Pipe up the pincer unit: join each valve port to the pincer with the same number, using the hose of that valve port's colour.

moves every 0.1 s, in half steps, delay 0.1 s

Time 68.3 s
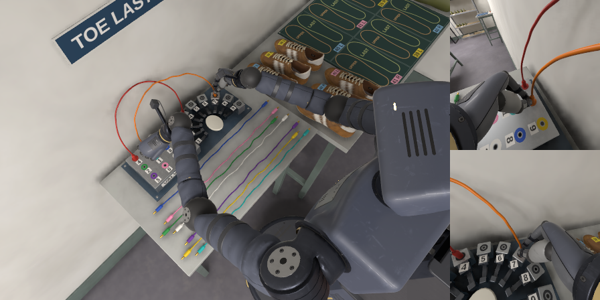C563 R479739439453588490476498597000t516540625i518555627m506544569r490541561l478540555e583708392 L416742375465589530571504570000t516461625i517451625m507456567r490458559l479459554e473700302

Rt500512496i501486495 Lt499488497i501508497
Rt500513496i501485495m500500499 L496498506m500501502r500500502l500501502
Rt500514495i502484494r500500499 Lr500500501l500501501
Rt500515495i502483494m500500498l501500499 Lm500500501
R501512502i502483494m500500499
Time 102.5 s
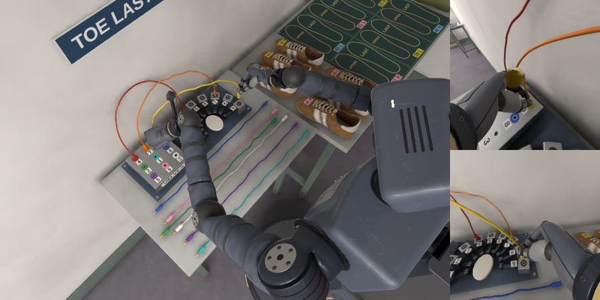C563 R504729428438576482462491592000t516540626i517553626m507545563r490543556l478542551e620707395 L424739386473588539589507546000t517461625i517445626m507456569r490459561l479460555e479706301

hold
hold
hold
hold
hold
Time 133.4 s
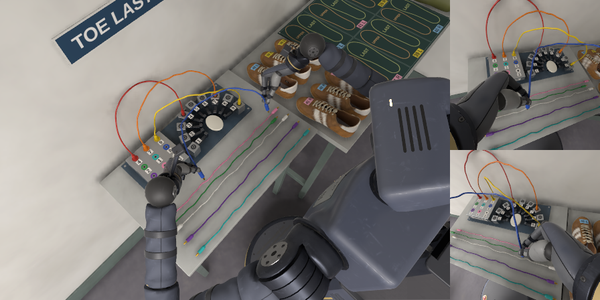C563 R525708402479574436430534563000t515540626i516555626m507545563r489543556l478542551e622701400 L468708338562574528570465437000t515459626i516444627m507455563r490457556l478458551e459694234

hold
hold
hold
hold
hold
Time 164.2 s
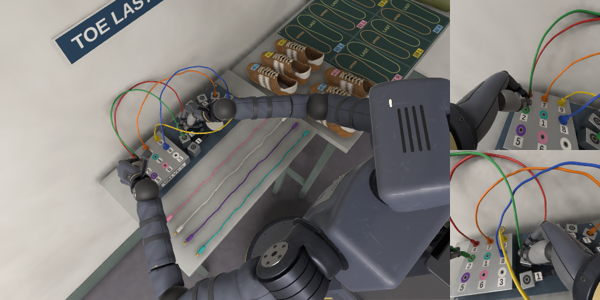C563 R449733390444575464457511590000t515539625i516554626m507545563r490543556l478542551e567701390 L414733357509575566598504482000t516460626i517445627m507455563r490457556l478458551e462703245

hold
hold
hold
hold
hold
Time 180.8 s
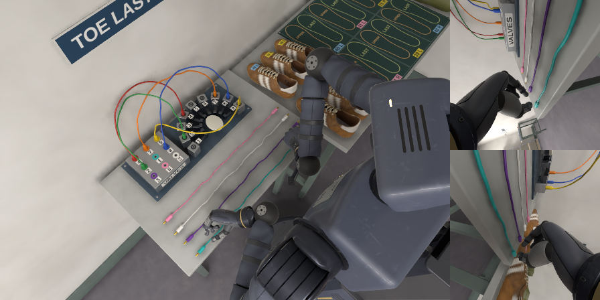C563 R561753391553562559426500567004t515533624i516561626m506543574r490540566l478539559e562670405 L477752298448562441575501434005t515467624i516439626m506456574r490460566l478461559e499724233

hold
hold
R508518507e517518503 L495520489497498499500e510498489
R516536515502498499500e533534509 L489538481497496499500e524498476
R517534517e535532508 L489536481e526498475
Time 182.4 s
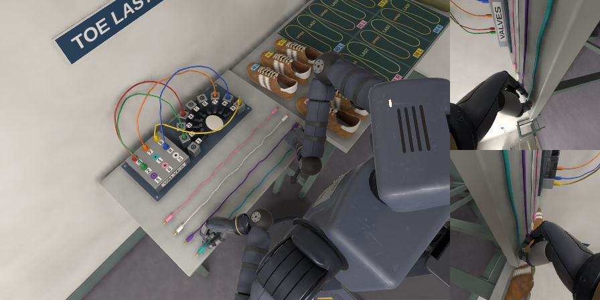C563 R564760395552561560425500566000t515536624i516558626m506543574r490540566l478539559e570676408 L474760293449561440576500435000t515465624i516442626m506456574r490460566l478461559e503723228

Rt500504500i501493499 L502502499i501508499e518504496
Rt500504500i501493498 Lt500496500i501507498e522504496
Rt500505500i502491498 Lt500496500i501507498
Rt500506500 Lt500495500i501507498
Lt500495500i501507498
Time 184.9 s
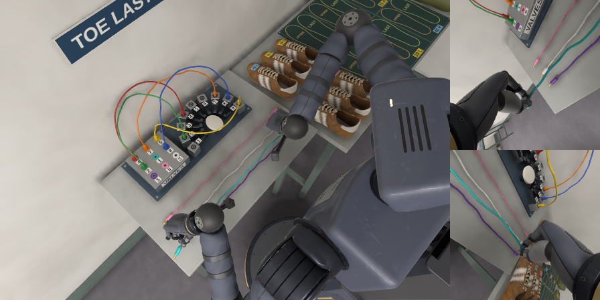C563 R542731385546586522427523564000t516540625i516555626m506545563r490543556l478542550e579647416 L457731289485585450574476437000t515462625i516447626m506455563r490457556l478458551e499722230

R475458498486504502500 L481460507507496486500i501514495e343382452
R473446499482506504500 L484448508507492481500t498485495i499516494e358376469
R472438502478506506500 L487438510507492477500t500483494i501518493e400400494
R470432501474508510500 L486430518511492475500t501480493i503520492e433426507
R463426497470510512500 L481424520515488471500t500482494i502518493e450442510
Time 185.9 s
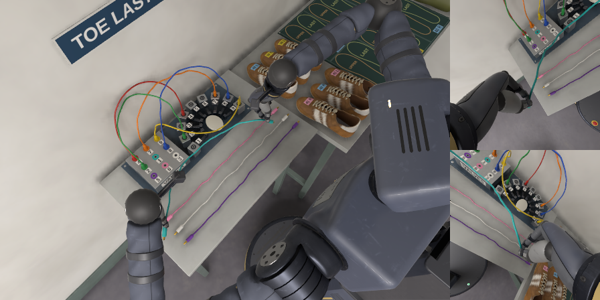C563 R521702380528593475431537561000t516540625i516555626m506545563r490543556l478542550e594636418 L447702297529592474569461439000t516462625i517447626m506455563r490457556l478458551e458684224

R461474487473514523500 L488474517527486477500e504460465
R467478487474516525500 L492478515527486477500e510484473
R472482487474516525500 L496482515527486478500
R477486484474514525500 L503486516528486480500
R481490487476514524500 L508488516530486479500
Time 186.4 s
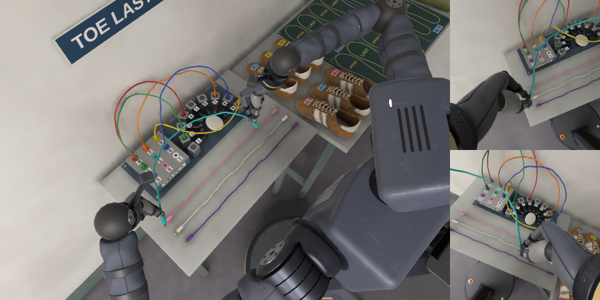C563 R511696376503587450431537562000t516540625i516555626m506545563r490543556l478542550e600640420 L446696303550587502569462439000t516462625i517447626m506455563r490457556l478458551e459677216

R483492488477514526500 L509492515530486479500
R484496485478514528500 L512498516530486479500
R490500489483510521500 L510500513522490485500
R497500495491504509500
hold
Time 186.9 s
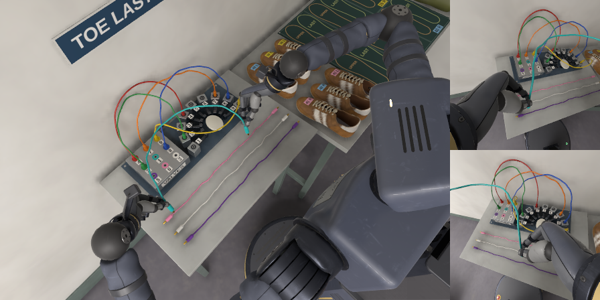C563 R506694372479574436430534563000t516540625i516555626m506545563r490543556l478542550e607648420 L449694308561574528570465438000t516462625i517447626m506455563r490457556l478458551e467688215

hold
hold
hold
hold
hold
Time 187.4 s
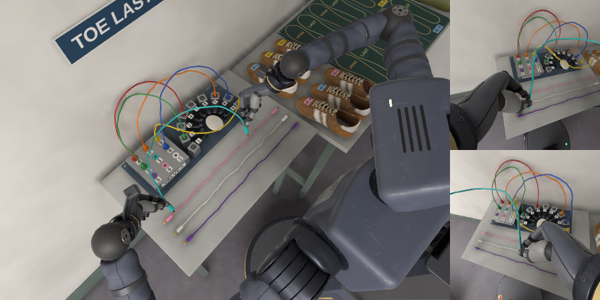C563 R506694372479574436430535563000t516540625i516555626m506545563r490543556l478542550e608648420 L449694308561574528570465438000t516462625i517447626m506455563r490457556l478458551e467689215

hold
hold
hold
hold
hold
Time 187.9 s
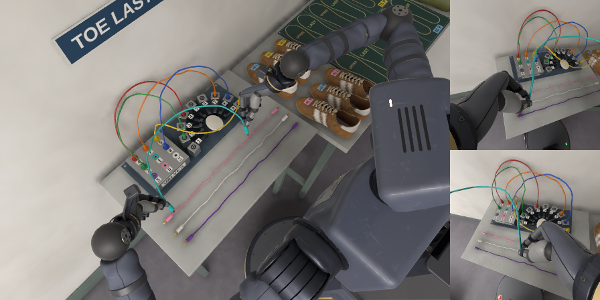C563 R506694372479574436430535563000t516540625i516555626m506545563r490543556l478542550e608648420 L449694308561574528570465438000t516462625i517447626m506455563r490457556l478458551e467688215

hold
hold
hold
hold
hold
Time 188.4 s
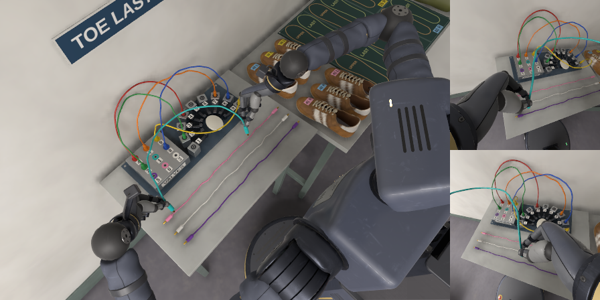C563 R506694372479574436430535563000t516540625i516555626m506545563r490543556l478542550e608648420 L449694308561574528570465438000t516462625i517447626m506455563r490457556l478458551e467688215

hold
hold
hold
hold
hold
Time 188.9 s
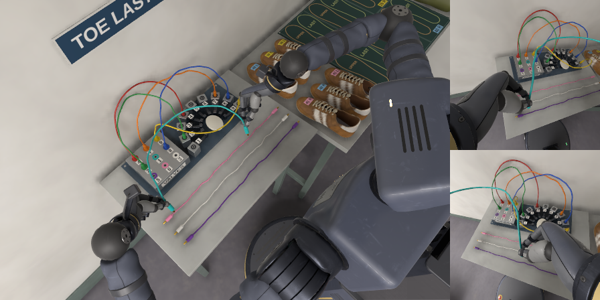C563 R506694372479574436430535563000t516540625i516555626m506545563r490543556l478542550e608648420 L449694308561574528570465438000t516462625i517447626m506455563r490457556l478458551e467688215

hold
hold
hold
hold
hold
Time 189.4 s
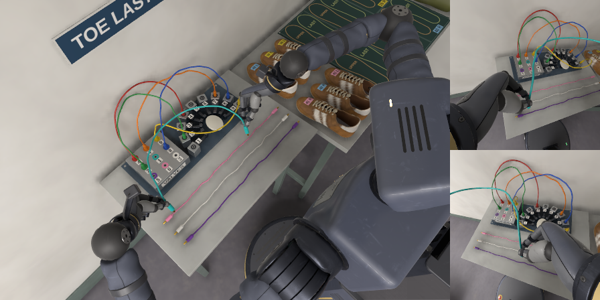C563 R506694372479574436430535563000t516540625i516555626m506545563r490543556l478542550e608648420 L449694308561574528570465438000t516462625i517447626m506455563r490457556l478458551e467688215

hold
hold
hold
hold
hold
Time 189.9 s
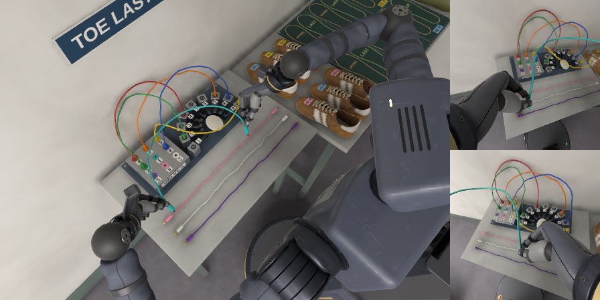C563 R506694372479574436430535563000t516540625i516555626m506545563r490543556l478542550e608648420 L449694308561574528570465438000t516462625i517447626m506455563r490457556l478458551e467688215

hold
hold
hold
hold
hold
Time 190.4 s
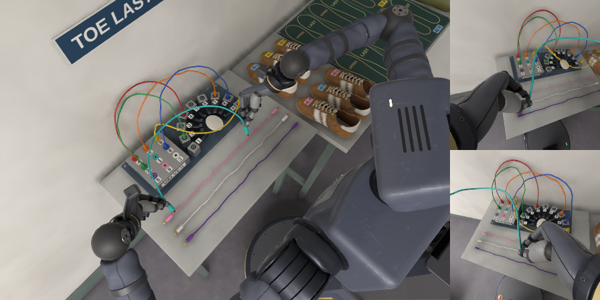C563 R506694372479574436430535563000t516540625i516555626m506545563r490543556l478542550e608648420 L449694308561574528570465438000t516462625i517447626m506455563r490457556l478458551e467688215

hold
hold
hold
hold
hold
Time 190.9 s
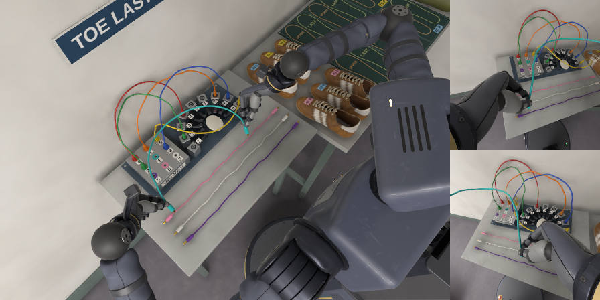C563 R506694372479574436430535563000t516540625i516555626m506545563r490543556l478542550e608648420 L449694308561574528570465438000t516462625i517447626m506455563r490457556l478458551e467688215

hold
hold
hold
hold
hold
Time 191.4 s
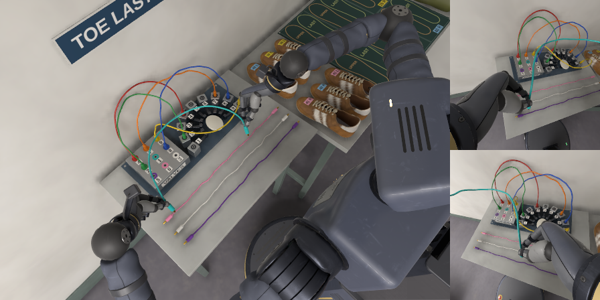C563 R506694372479574436430535563000t516540625i516555626m506545563r490543556l478542550e608648420 L449694308561574528570465438000t516462625i517447626m506455563r490457556l478458551e467688215

hold
hold
hold
hold
hold
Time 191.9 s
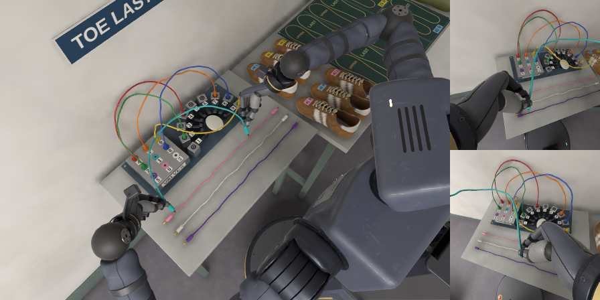C563 R506694372479574436430535563000t516540625i516555626m506545563r490543556l478542550e608648420 L449694308561574528570465438000t516462625i517447626m506455563r490457556l478458551e467688215

hold
hold
hold
hold
hold
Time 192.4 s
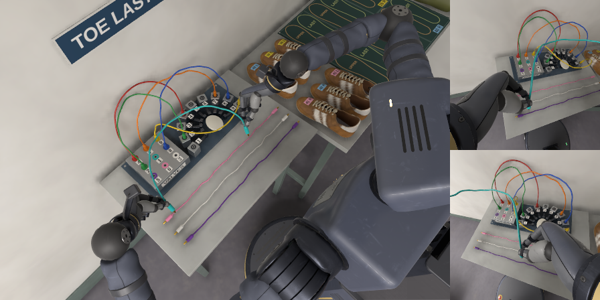C563 R506694372479574436430535563000t516540625i516555626m506545563r490543556l478542550e608648420 L449694308561574528570465438000t516462625i517447626m506455563r490457556l478458551e467688215

hold
hold
hold
hold
hold
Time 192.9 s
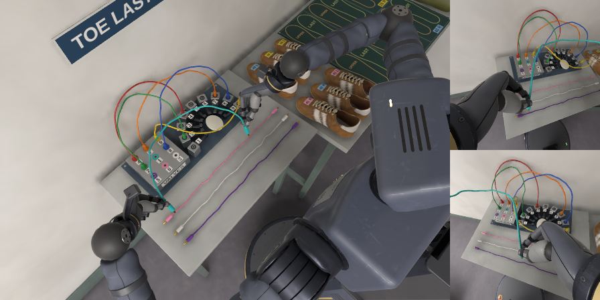C563 R506694372479574436430535563000t516540625i516555626m506545563r490543556l478542550e608648420 L449694308561574528570465438000t516462625i517447626m506455563r490457556l478458551e467688215

hold
hold
hold
hold
hold
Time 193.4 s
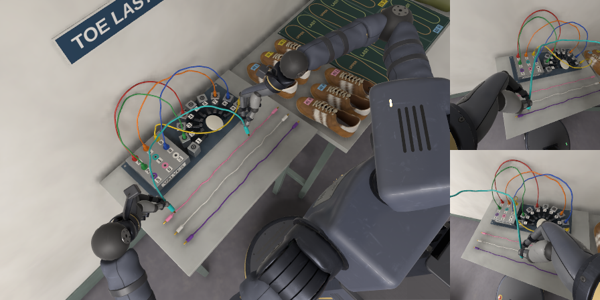C563 R506694372479574436430535563000t516540625i516555626m506545563r490543556l478542550e608648420 L449694308561574528570465438000t516462625i517447626m506455563r490457556l478458551e467688215

hold
hold
hold
hold
hold
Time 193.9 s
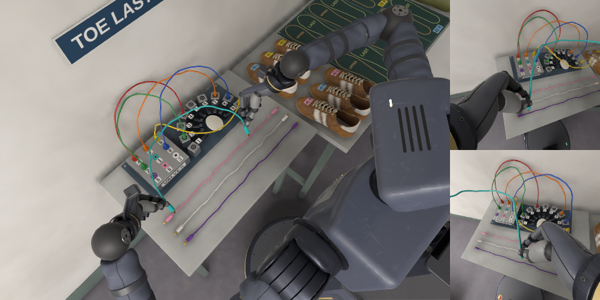C563 R506694372479574436430535563000t516540625i516555626m506545563r490543556l478542550e608648420 L449694308561574528570465438000t516462625i517447626m506455563r490457556l478458551e467688215

hold
hold
hold
hold
hold
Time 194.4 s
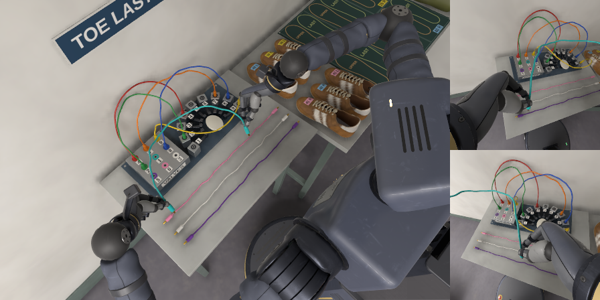C563 R506694372479574436430535563000t516540625i516555626m506545563r490543556l478542550e608648420 L449694308561574528570465438000t516462625i517447626m506455563r490457556l478458551e467688215

hold
hold
hold
hold
hold
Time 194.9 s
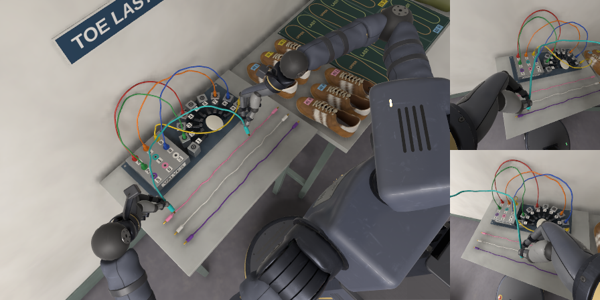C563 R506694372479574436430535563000t516540625i516555626m506545563r490543556l478542550e608648420 L449694308561574528570465438000t516462625i517447626m506455563r490457556l478458551e467688215

hold
hold
hold
hold
hold
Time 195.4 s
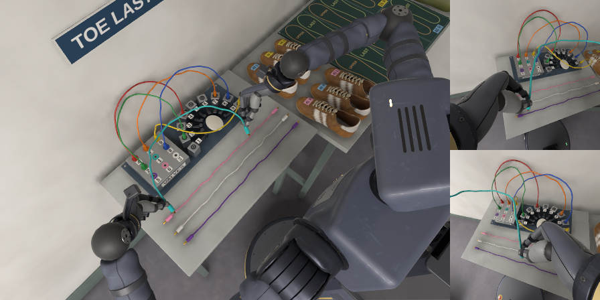C563 R506694372479574436430535563000t516540625i516555626m506545563r490543556l478542550e608648420 L449694308561574528570465438000t516462625i517447626m506455563r490457556l478458551e467688215

hold
hold
hold
hold
hold
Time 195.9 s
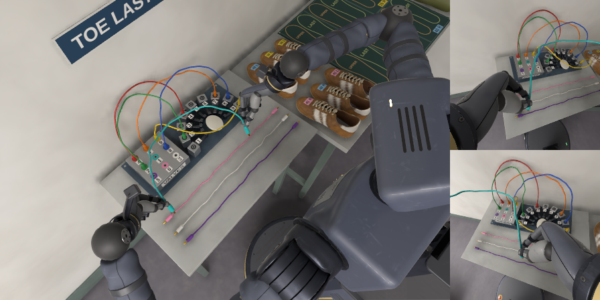C563 R506694372479574436430535563000t516540625i516555626m506545563r490543556l478542550e608648420 L449694308561574528570465438000t516462625i517447626m506455563r490457556l478458551e467688215

hold
hold
hold
hold
hold
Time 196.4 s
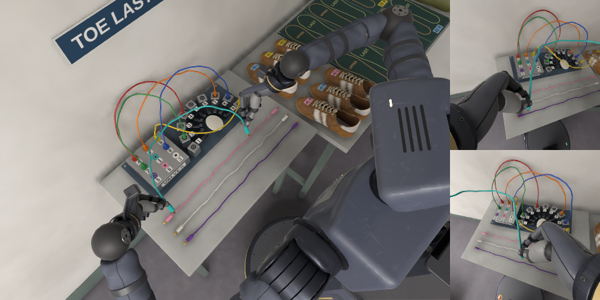C563 R506694372479574436430535563000t516540625i516555626m506545563r490543556l478542550e608648420 L449694308561574528570465438000t516462625i517447626m506455563r490457556l478458551e467688215

R483500506504498505500 L492500521503486505500
R468500511509496509500e481500502 L485500543506472513500
R458502515510496511500e476498500 L480500556506466517500e490508520
R457504518510496511500 L479502558506464517500t500485495i501514495
R455504517510496511500 L476504562505464515500t500483494i502517494
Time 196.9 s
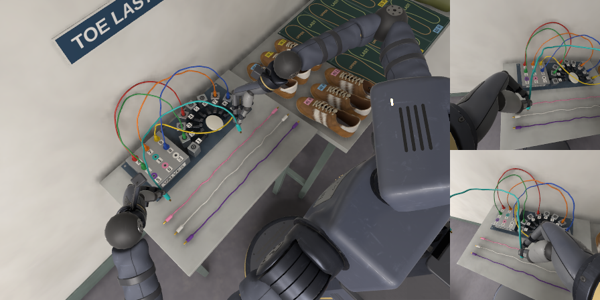C563 R498694375476576440426525562000t516540625i516555626m506545563r490543556l478542550e602648420 L444694319545579543586476455000t515462625i516447626m506455563r490457556l478458551e464690219

R451502518510496513500 L475504565506464517500t501481493i503519493
R448508520510496511500 L473508570506466517500t501483494i503517494
R447510523508496512500 L471510575506466517500t501481493i503519493
R445516524507496510500 L469514581505470515500t500479492i502521491
R443522524508498507500e457510493 L469522581504474514500t502477490i504523490
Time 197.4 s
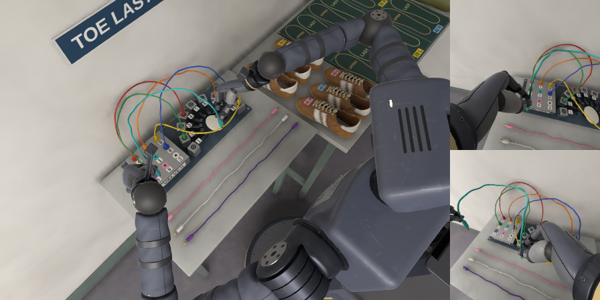C563 R485696380471578445422514561000t516540625i516555626m506545563r490543556l478542550e595651420 L436696337519581556598490481000t515462625i516447626m506455563r490457556l478458551e460695233

R445530524508498507500t501514495i503484495e456512492 L468530579503476512500t502475490i505525489
R447534523506498508500i502486495e463522491 L468536574502480510500
R452546520503498507500t500515495i502483494e464526490 L472546568503484507500
R457558518504500505500t500517494i502481493 L477560559503486507500
R467570513504500503500t502519493i504478492 L480572547501488506500
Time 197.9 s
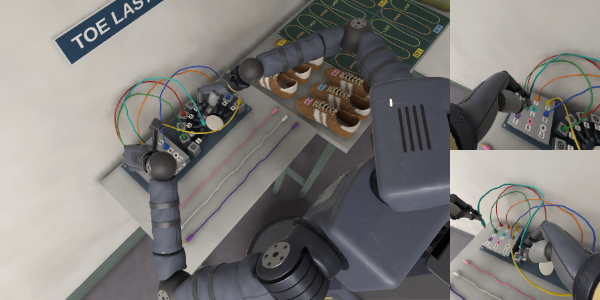C563 R469708387467579449420505559000t515540625i516555626m506545563r490543556l478542550e582657417 L427708359500580560600499500000t515461625i516446626m506455563r490457556l478458551e462705257

R471578509502500504500t502522492i504477491 L484582536501490506500
R475582503502500504500t501520493i503479492 L488586530502492504500
R475580494502500504500t502522491i504478491 L489582525502494504500
R474570472t501524490i503475489 L493572514501496502500
R471554452t499522491i501477490e463540473 L498554505e513510499
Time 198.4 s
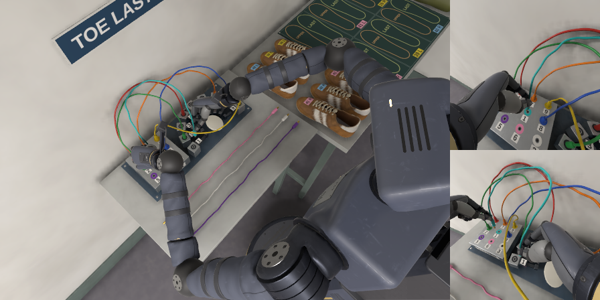C563 R462729386466579449419503559000t516540625i517555627m506545563r490543556l478542550e575671411 L423729367494579560600503506000t515461625i516446626m506455563r490457556l478458551e470712263

R480528461t501523490i504474489e474522481 L500530500t502479492i504523491
Rt501517494i503481493e490508493 Lt501485495i503516494
Rt500512496i502485495 Lt500487495i502514495
hold
hold
